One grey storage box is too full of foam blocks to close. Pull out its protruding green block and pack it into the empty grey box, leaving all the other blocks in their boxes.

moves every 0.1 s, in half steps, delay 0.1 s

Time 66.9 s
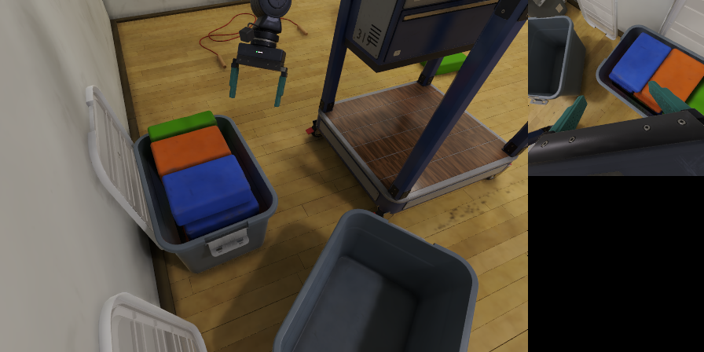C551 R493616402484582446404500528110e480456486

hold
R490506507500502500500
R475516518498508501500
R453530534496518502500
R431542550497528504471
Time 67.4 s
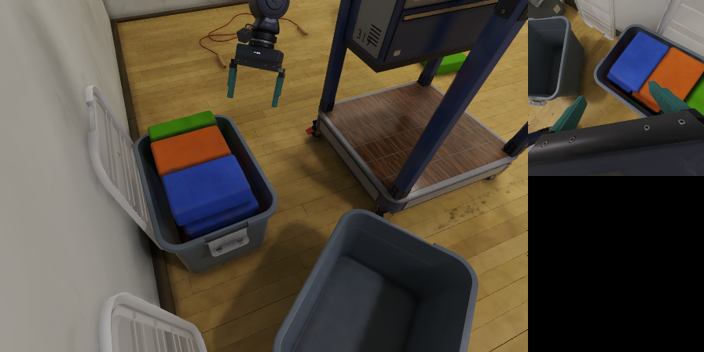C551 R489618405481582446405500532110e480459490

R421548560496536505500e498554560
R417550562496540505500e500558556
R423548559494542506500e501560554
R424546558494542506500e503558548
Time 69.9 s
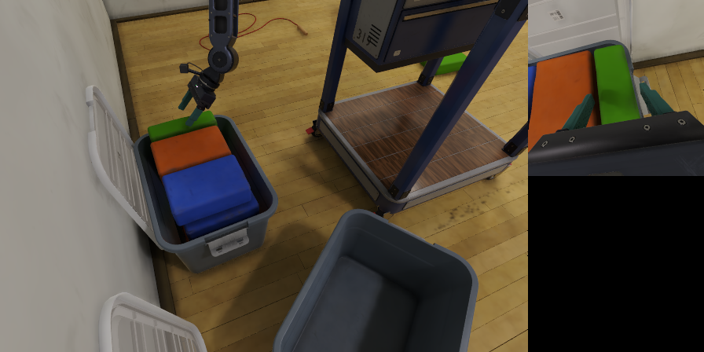C551 R431663440439573471457500590081e485509512

R486544494e507544483
R486542494e508544485
R487540493e509542486
R490534494500502500473e507536487
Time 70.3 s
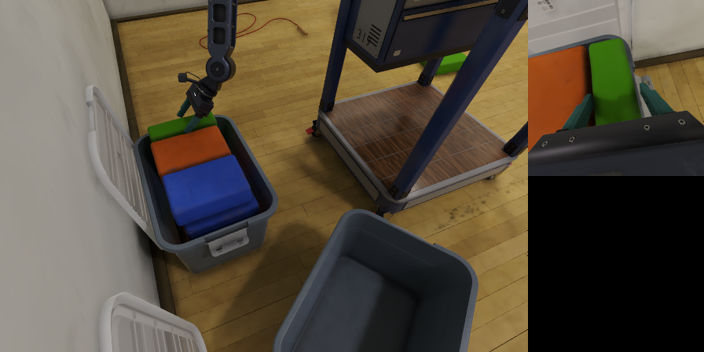C551 R429670439439573471457500590081e486516509

R493524495e505524488
R497514495e502514487
R500508496501500502500e499506489
R501506497e498502488
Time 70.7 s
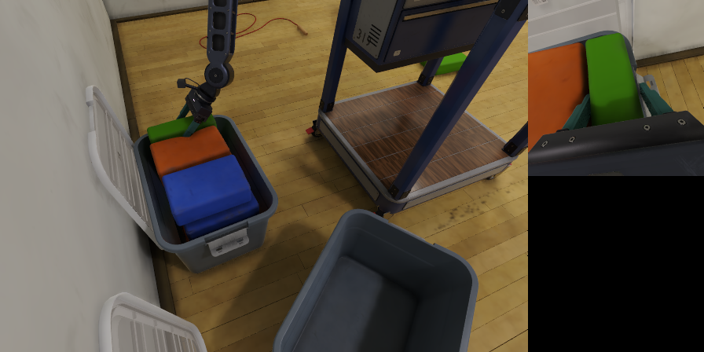C551 R428673438439573470457501590070e487520509

Re497500490
hold
hold
R498504501503500501493
R498504501503500501504
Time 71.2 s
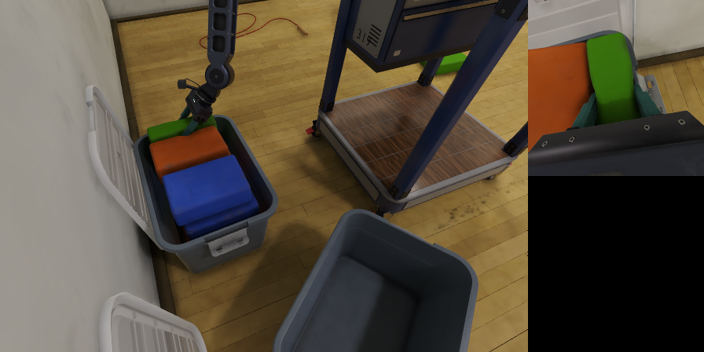C551 R428674438438573470457501590060e487519508

hold
hold
R500504500502500499504
hold
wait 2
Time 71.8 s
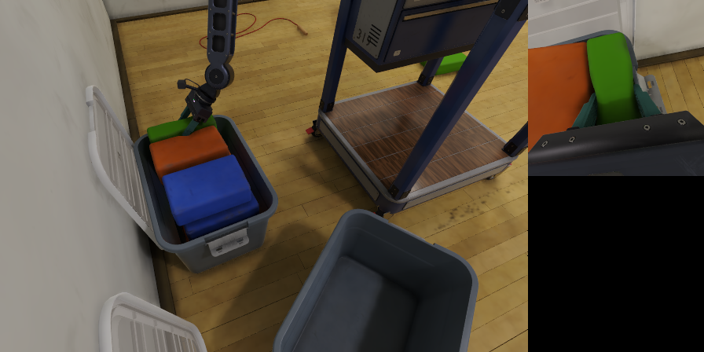C551 R428674438439573470457501590058e486519508

R499488503
R499470503
R498444501
R498422501
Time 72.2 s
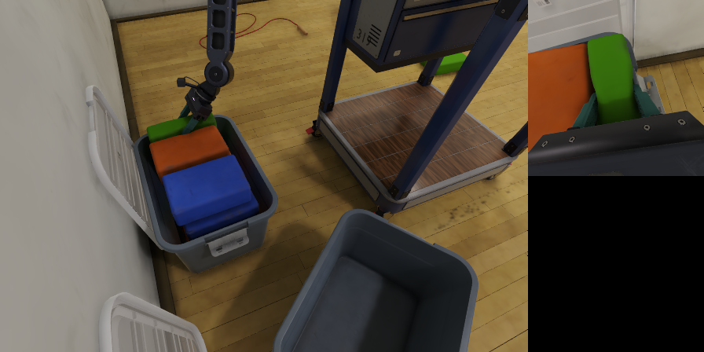C551 R428670438439573470457500590058e485515509

R498400501
R500386500e481392510
R500378500e483384507
R502380499e487382505
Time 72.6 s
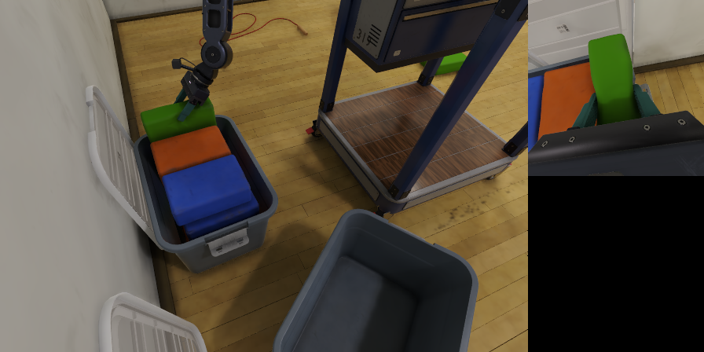C551 R428651438439573471457500590058e482497511

R502388499e494392506
R502400499e497406504
R503422496e498426501
R503444496e499448498
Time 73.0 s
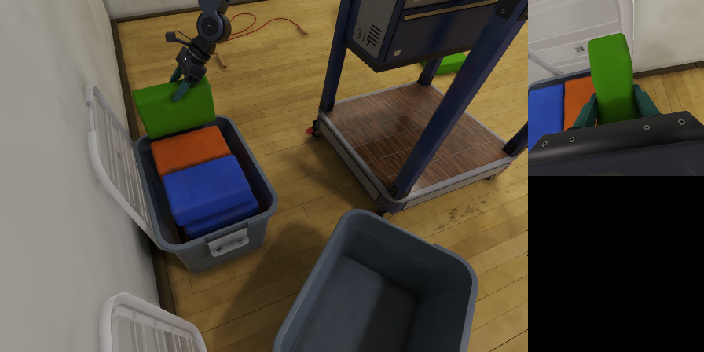C551 R428633438439573471457500590058e481479512

R502468495
R501486497
hold
hold
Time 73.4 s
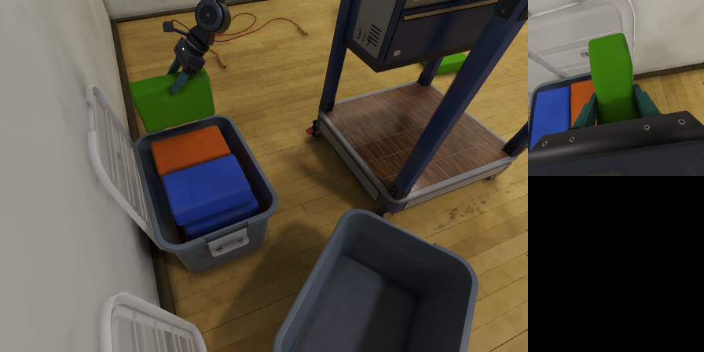C551 R428629437439573471457500590058e481475511

R516498483
R533496464
R557494436
R572492419500498500500e490498442
R584492403500494500500e488500430
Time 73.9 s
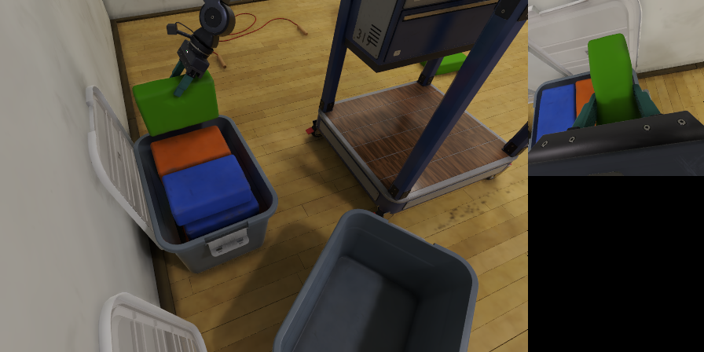C551 R435628430439573471457500590058e480475505

R588492397500492500500e489502424
R590492396500490500500e491506423
R590494396500488500500e493510422
R590494396500488500500e495512421
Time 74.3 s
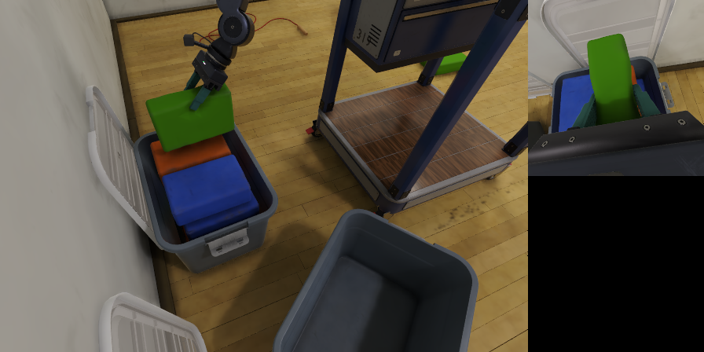C551 R450627412440573468453500588058e478476492

R590496396498486501500e496514420
R591498395498486501500
R591498395500486500500
R591500395500486500500
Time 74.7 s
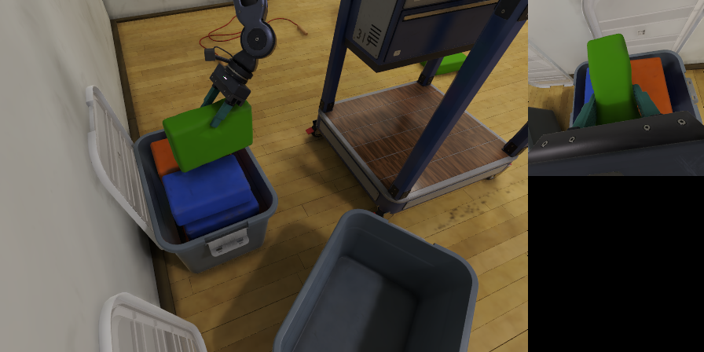C551 R466627394443573463446500584058e478479477

R591500395500484500500e506518409
R591500395500484500500
R590498393500482500500
R591500395500484500500
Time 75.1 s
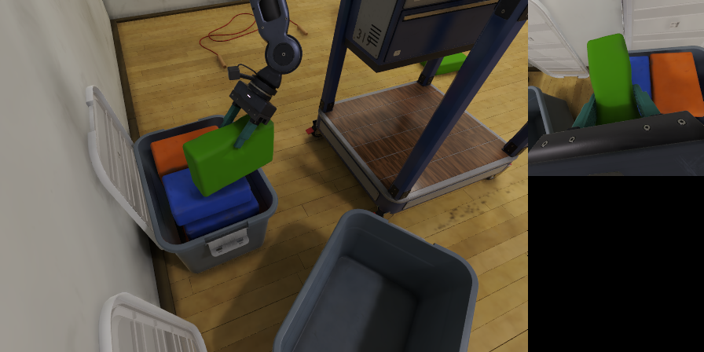C551 R482627375446573458438500578058e479482461

R591500395500484500500e520520406
R591502395500484500500e523518402
R591500395500484500500e527516402
R590500396500484500500e530516403
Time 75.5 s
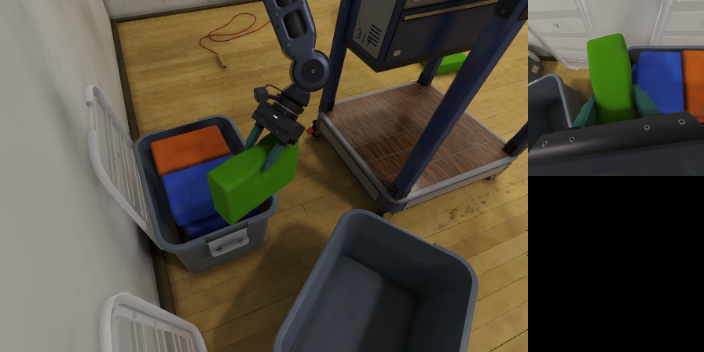C551 R498627356451573453430500572058e483486444

R592500397500484500500e533516405
R591500395497484499500e538516405
R591500395497484499500e541516406
R592500397500486500500e543518407
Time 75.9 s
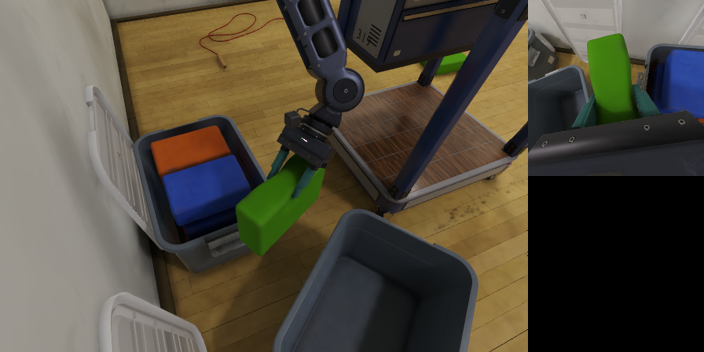C551 R514628337456573448424500565058e489488427

R592502397500486500500e548518407
R591504395500488500500
R591510398500488500500
R591516398500490500500
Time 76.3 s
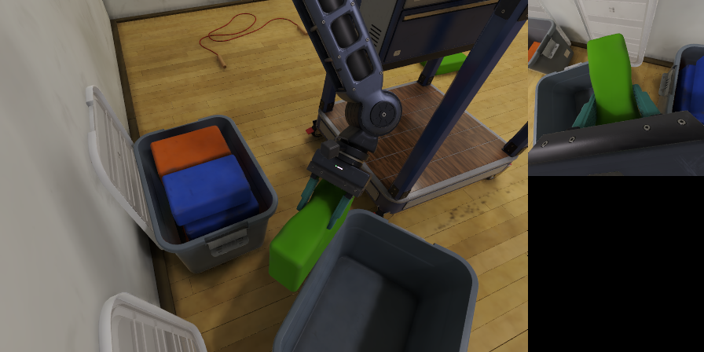C551 R530628319460573445419500558058e498492410

R587524399500490500500
R582532407500492500500
R574538418
R558534435
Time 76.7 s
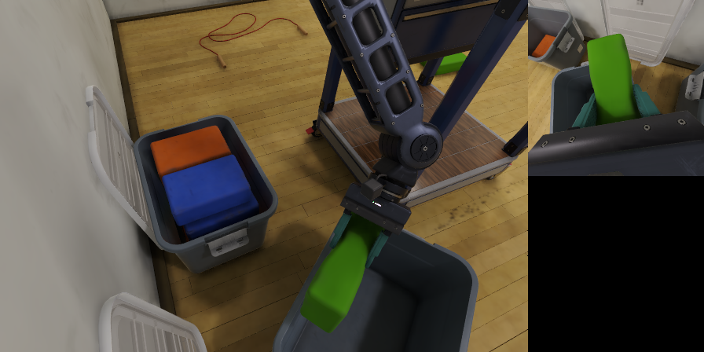C551 R545633301463573443416500554058e510500396

R542530455e542532460
R523516474e524516476
Re510506490
hold
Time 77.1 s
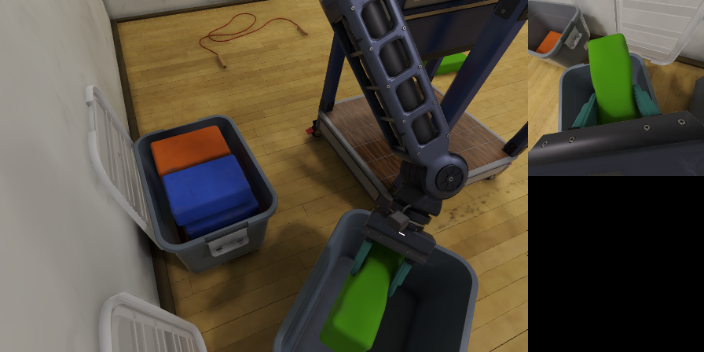C551 R552638294464573443416500554058e515504391

hold
R500520500
R500546500504500498500
R502582504510500493500
